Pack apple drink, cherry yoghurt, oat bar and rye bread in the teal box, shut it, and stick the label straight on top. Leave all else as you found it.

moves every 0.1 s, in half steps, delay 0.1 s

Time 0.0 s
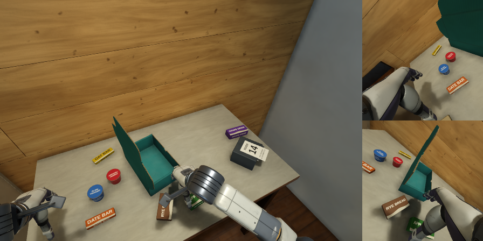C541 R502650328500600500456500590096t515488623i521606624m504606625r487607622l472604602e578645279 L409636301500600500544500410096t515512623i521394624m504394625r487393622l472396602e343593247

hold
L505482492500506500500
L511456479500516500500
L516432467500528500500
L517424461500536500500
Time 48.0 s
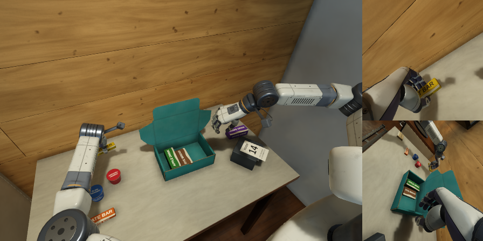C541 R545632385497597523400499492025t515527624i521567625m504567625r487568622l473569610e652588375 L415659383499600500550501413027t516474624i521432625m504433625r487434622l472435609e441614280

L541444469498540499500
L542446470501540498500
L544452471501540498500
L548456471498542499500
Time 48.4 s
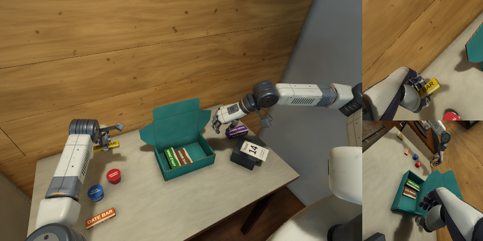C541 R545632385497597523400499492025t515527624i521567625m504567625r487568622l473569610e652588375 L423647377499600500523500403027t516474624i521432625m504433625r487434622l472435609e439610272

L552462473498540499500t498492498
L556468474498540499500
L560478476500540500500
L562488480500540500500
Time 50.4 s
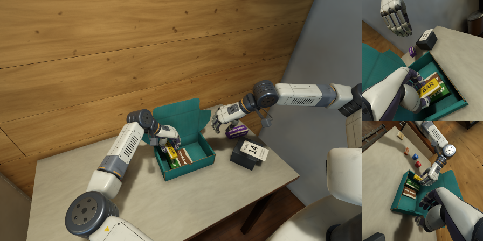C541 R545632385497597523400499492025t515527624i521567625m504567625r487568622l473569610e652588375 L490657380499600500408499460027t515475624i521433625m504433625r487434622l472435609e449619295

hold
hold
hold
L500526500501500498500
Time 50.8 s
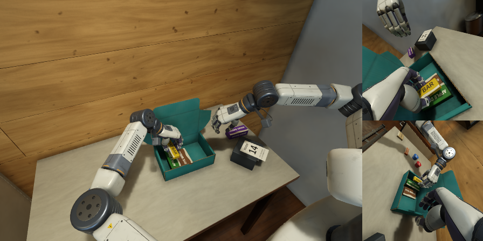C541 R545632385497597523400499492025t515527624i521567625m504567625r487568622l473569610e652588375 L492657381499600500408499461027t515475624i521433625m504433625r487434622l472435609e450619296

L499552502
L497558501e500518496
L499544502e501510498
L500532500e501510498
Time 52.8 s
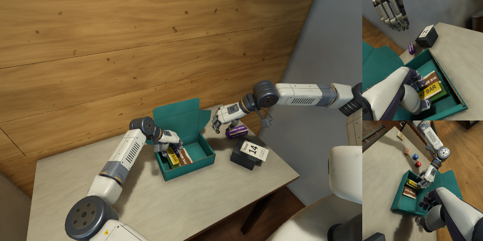C541 R545632385497597523400499492025t515527624i521567625m504567625r487568622l473569610e652588375 L489659376500600501413500450039t515480624i521426625m504426625r487426622l472424609e446620289

L454460434500468500500
L447472430498466499500e463476404
L444480427498466499500
L443492425498466499500
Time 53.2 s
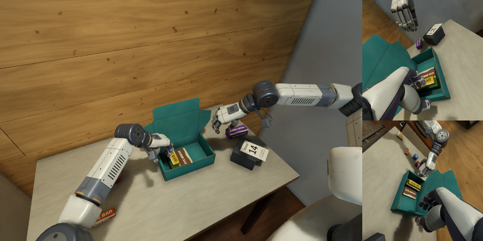C541 R545632385497597523400499492025t515527624i521567625m504567625r487568622l473569610e652588375 L481653364500600500426500433039t515480624i521426625m504426625r487426622l472424609e440617275

L443498425500470500500
L454504434500478500500
L465504450500486500500
L482504472498492499500
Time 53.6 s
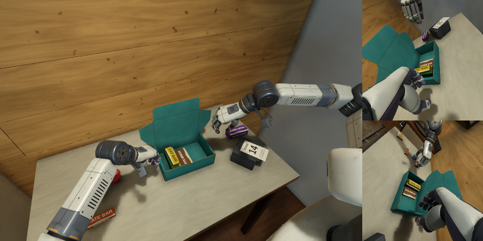C541 R545632385497597523400499492025t515527624i521567625m504567625r487568622l473569610e652588375 L470653350500600501440501420039t515480624i521426625m504426625r487426622l472424609e436615255

hold
hold
hold
hold
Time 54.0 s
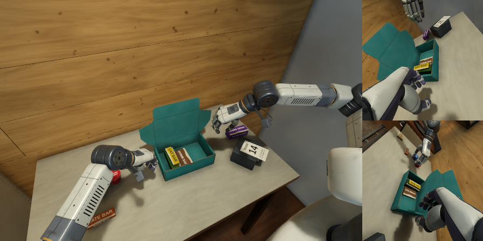C541 R545632385497597523400499492025t515527624i521567625m504567625r487568622l473569610e652588375 L469653348500600500442500419039t515480624i521426625m504426625r487426622l472424609e436615250

hold
hold
L497500501
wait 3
R500498500e502494501 L500496500e501492498
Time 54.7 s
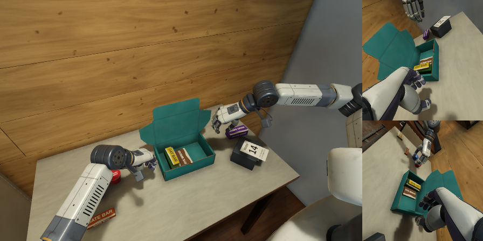C541 R545632385497597523400499492025t515527624i521567625m504567625r487568622l473569610e652588375 L468653348500600500442500419039t515480624i521426625m504426625r487426622l472424609e436615250

R500488500e502484501 L500488500e501482498
R500474500e502472501 L500474500e500470500
R501460498e501462498 L501462498e500460500
R500448500e501458498 L500448500e500458500
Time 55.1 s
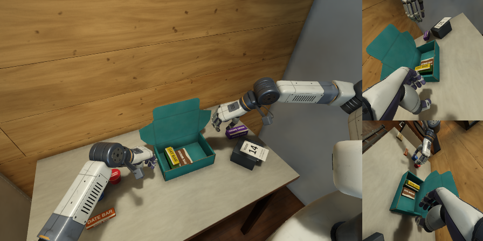C541 R545629385497597523400499492025t515527624i521567625m504567625r487568622l473569610e652585375 L468649348500600500442500419039t515480624i521426625m504426625r487426622l472424609e436612250

R500448500e501456498 L500446500e500458500
R500454500e500458500 L500454500e500460500
R500458500e500458500 L500458500e500458500
R500462500e500460500 L500462500e500460500
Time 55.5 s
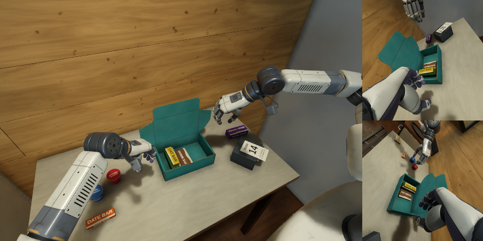C541 R545617385497597523400499492025t515527624i521567625m504567625r487568622l473569610e652574375 L468638348500600500442500419039t515480624i521426625m504426625r487426622l472424609e436601250

R500464500e500460500 L500464500e500460500
R500462500e500460500 L500462500e500460500
R500460500e500460500 L500460500e500460500
R500460500e500460500 L500460500e500460500
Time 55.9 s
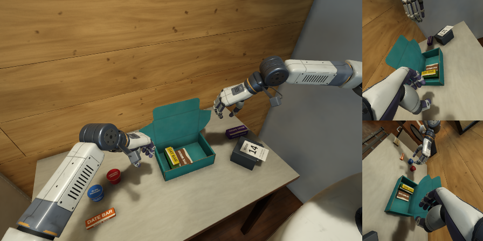C541 R545610385497597523400499492025t515527624i521567625m504567625r487568622l473569610e652568375 L468631348500600500441500419039t515480624i521426625m504426625r487426622l472424609e436595251

R500458500e500460500 L500460500e500460500
R500458500e500460500 L500460500e500460500
R500462500e500462500 L500462500e500462500
R500466500e502462501 L500464500e500462500
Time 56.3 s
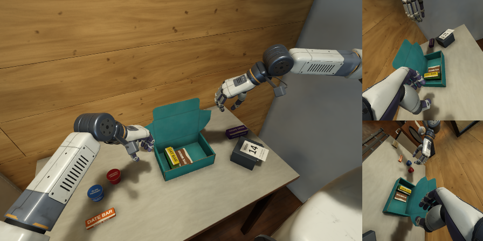C541 R545602385497597523400499492025t515527624i521567625m504567625r487568622l473569610e652560375 L468623348500600500442500419039t515480624i521426625m504426625r487426622l472424609e436587251

R500472500e502462501 L500472500e501460498
R500484500e502476501 L500484500
Re500492500 L500496500
hold
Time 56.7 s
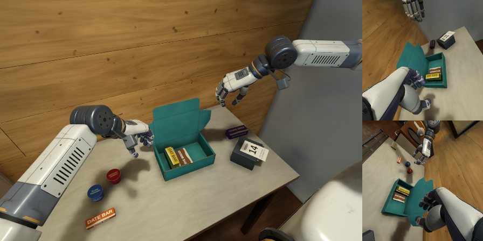C541 R545597385497597523400499492025t515527624i521567625m504567625r487568622l473569610e652553375 L469618347500600500441500419039t515480624i521426625m504426625r487426622l472424609e436579250

hold
hold
hold
R498494518502490501500 L481520505502494501500t500509500i500491500m500491500r500491500l500492500
R496488537503480499500 L459544512502488501500t500519500i500481500m500483500r500482500l500482498
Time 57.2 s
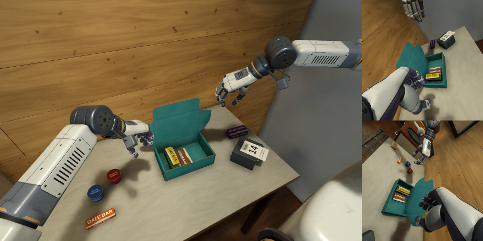C541 R545597385497597523400499492025t515527624i521567625m504567625r487568622l473569610e652553375 L468618348500600500442500419039t515480624i521426625m504426625r487426622l472423609e436580250

R494488548504472498500 L438566516500480500500m500483500r500482499
R492488547507468497500 L429574520500474500500m500489500
R495488546508466498500 L425582519500468500500
R496484545508464498500 L425582519500466500500
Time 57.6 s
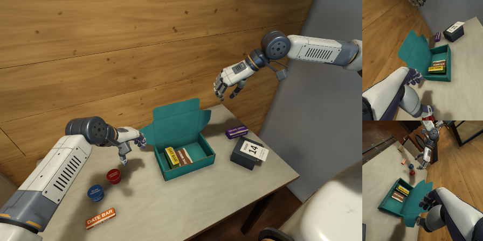C541 R544595395493597525404501472025t515527624i521567625m504567625r487568622l473569610e648557378 L456632351500600500455500411075t515498624i521408625m504408626r487407621l472406607e436584249

R496484545508466495500e469506512 L427580518500464500500
R494486548508466495500e466498509 L426580520501466503500
R494488548507470497500e466502509 L426580520501468503500
R495490539506478499500e469504509 L427578518502470501500
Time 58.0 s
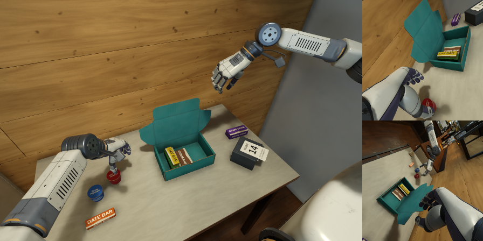C541 R542591404489595528414505450025t515527624i521567625m504567625r487568622l473569610e642558380 L440649355500600500478500403076t515499624i521408625m504408626r487407621l472406607e437588252

R497492524503488499500 L438566516500476500500
L454550514500484500500
L476526509
hold
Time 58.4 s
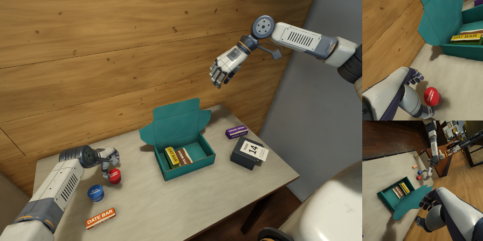C541 R542590408487595529418506443025t515527624i521567625m504567625r487568622l473569610e639558381 L429661358501600500493500400076t515499624i521408625m504408626r487407621l472406607e437593256

L500500500
L500498500
hold
L500510500
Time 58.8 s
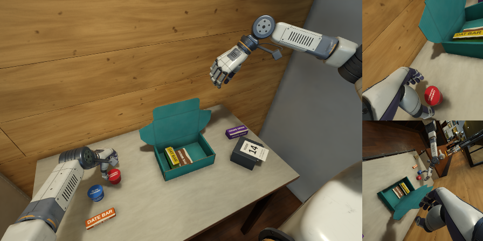C541 R542590408487595529418506443025t515527624i521567625m504567625r487568622l473569610e639558380 L428662358500600500493500400076t515499624i521408625m504408626r487407621l472406607e437593256

L500532500
L500548500
L500554500499498502500e504514512
L498550499t500495500i500505500m500505500r500506500l500504502
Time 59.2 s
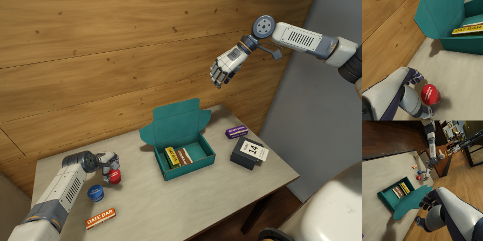C541 R542590408487595529418506443025t515527624i521567625m504567625r487568622l473569610e639558380 L428670358500600500493500400076t515499624i521408625m504408626r487407621l472406607e438596258

L498544499
L500530500t500497500i500501500m500500499
L502514501t500493500i500503500m500501499
Lt500499500i500501500m500501500
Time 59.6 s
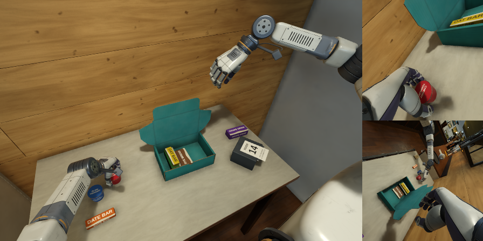C541 R542590408487595529418506443025t515527624i521567625m504567625r487568622l473569610e639558380 L428676358499600500493500400069t515494624i521411625m504410625r487412621l472410609e439598259

hold
Lt500495500i500506500m500505500r500506500l501506500
Lt500495500m500505500
Lt500495500m500505500l500505500
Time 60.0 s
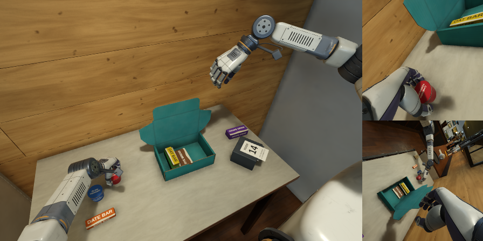C541 R542590408487595529418506443025t515527624i521567625m504567625r487568622l473569610e639558380 L428676358499600500493500400058t515489624i521417625m504415625r487417621l473415609e439598259

Lt500496500i500505500m500505500r500505500l500505500
Lt500496500i500505500m500505500r500505500l500506500
Lt500496500i500505500m500505500r500505500
Lt500501500i500499500m500505500r500505500l500505500
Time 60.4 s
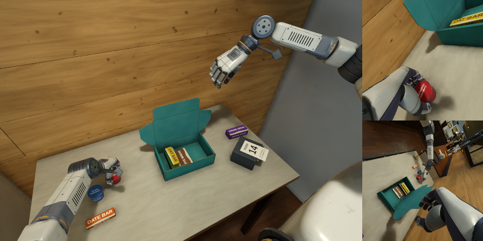C541 R542590408487595529418506443025t515527624i521567625m504567625r487568622l473569610e639558380 L428676358499600500493500400052t515487624i521421625m504421625r487422621l473421609e439598259

Lt500498500i500501500m501500500l500503500
Lt500493500i500503500
Lt500489499i500505499m500500499
Lm500502499
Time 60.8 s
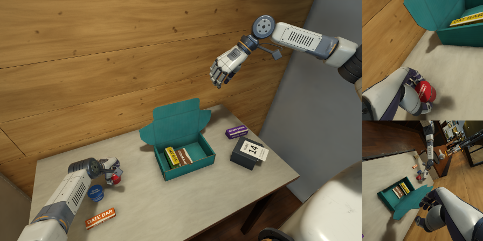C541 R542590408487595529418506443025t515527624i521567625m504567625r487568622l473569610e639558380 L428676358499600500493500400051t515487625i521421625m504420625r487425621l473424609e439598259

Li499506499m500504499r500501500l500501500
hold
Lm500504500
Lt501492499i500506500r500501500
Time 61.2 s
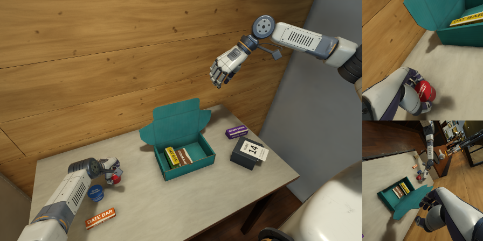C541 R542590408487595529418506443025t515527624i521567625m504567625r487568622l473569610e639558380 L428676358499600500493500400049t515485624i521421625m504421625r487426621l473425609e439598259

L502494501
L514472504
L531446507
L555428513
